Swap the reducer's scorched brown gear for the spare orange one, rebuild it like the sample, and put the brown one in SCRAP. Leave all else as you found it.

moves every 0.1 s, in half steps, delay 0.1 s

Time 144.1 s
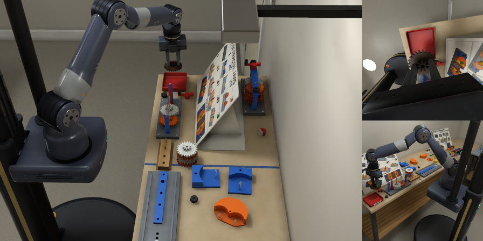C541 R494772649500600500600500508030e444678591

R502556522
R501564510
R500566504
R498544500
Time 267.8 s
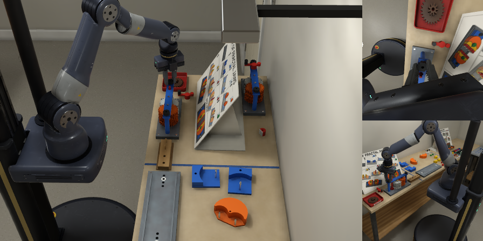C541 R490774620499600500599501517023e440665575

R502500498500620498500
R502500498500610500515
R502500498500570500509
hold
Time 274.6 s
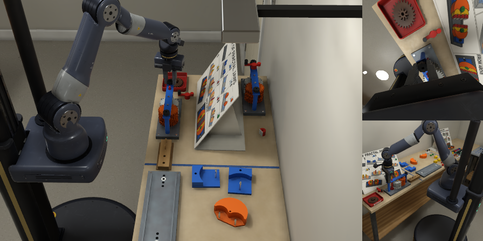C541 R490774620500600500593500464023e440665575

R500498496500526500500
hold
R498498500500490500500
R500498498500450500500
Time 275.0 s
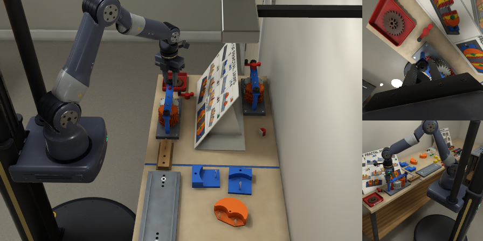C541 R491774620500600500584500446032e440665575

R500500498500406500500
R500500498500386498500
R498498498500382498500
R498498498500382500500
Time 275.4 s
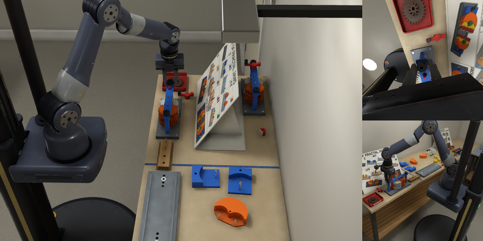C541 R491774620500600500599500511032e440665575

R500498498500382500500
R500498498500382500500
R498498498500382500500
R498498498500382500500
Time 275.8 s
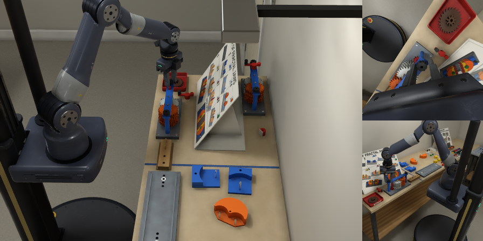C541 R491774620500600500554500584032e440665575

R500498498502382500500
R500498498502382500500
R500498498500382500500
R498498498500382498500
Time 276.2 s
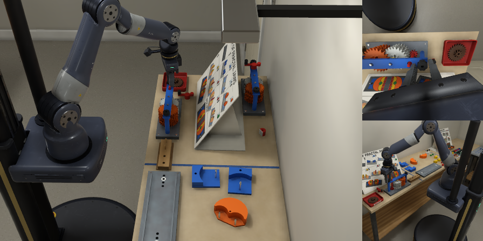C541 R491774620500600500469500595032e440665575

R498500498500382498500
R498498498500382500500
R500498498500382500500
R500498498500382500500
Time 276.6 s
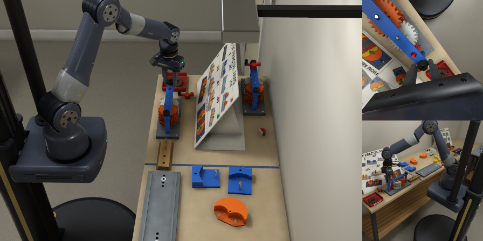C541 R491774620500600500407500537032e440665575

R500498498500382500500
R500498498500380500500
R498500496500380498500
R498500498502382498500
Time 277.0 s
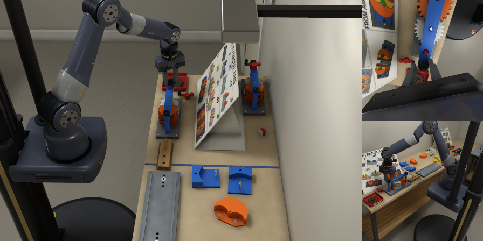C541 R491774620500600500413500451032e440665575

R498498498502384500500
R500498498500384500500
R500498498500382498500
R500498498500380498500
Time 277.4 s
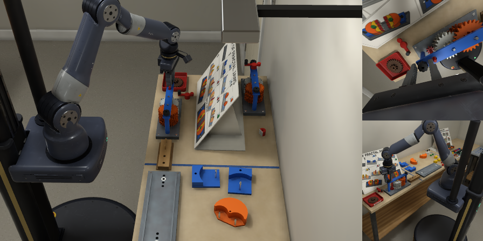C541 R491774620500600500482500402032e440665575

R498498498500388500500
R498498498500432500500
R500498498500476500500
R500498498
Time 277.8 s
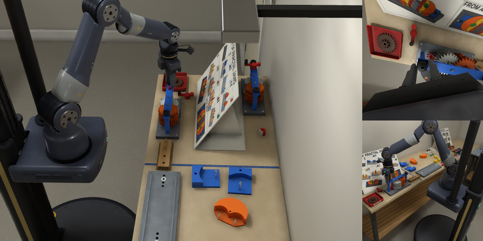C541 R491774620500600500545500411032e440665575

hold
R498498498502500500487
hold
R500498498500500500500
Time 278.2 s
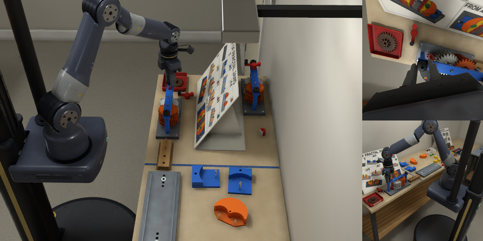C541 R491774620500600500545500411026e440665575

hold
R500498496500508500500
R500500496500550500494
R500500496500594500500
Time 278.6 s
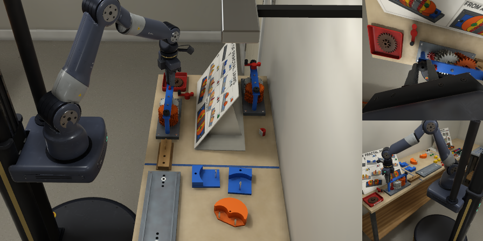C541 R491774620500600500539500408024e440665575

R500500498498614500500
R500500498498618500500
R500500498500618500500
R500500498500618500500
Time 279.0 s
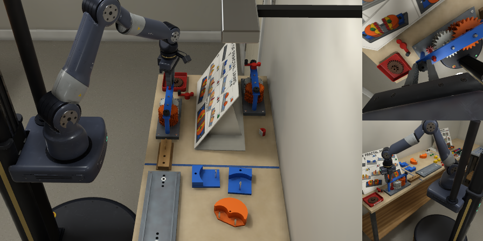C541 R491774620500600500457500410023e440665575

R500500498500618500500
R500500500500620500500
R500500500500618500500
R502500500500618500500
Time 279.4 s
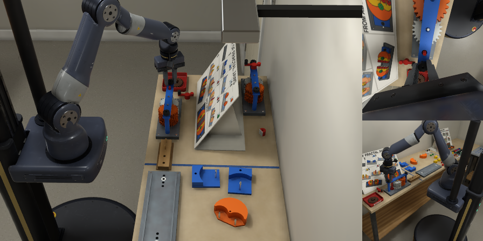C541 R490774619500600500403500475023e440665575

R502500502502620500500
R502500502502618500500
R504500500500620500500
R504500500500618500500
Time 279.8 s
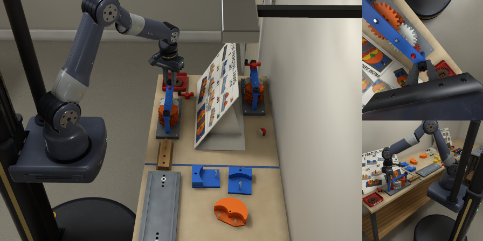C541 R490774620500600500420500560023e440665575

R504500500500618500500
R504500500500618498500
R504500498500620498500
R504500498500618498500
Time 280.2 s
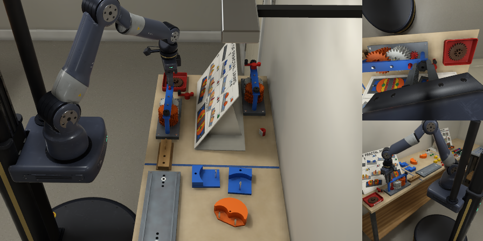C541 R490774620499600500507500600023e440665575

R504500498500618500500
R504500498500618500500
R504500498500618498500
R504500496500620498500
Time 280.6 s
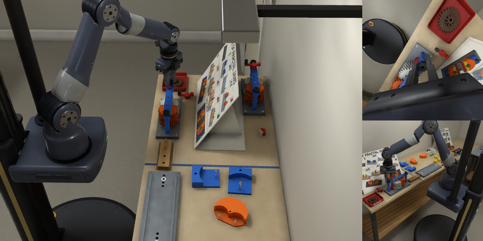C541 R490774620499600500575500567023e440665575

R504500496498618500500
R504500496498616500500
R504500496498618500500
R502500496500610500514
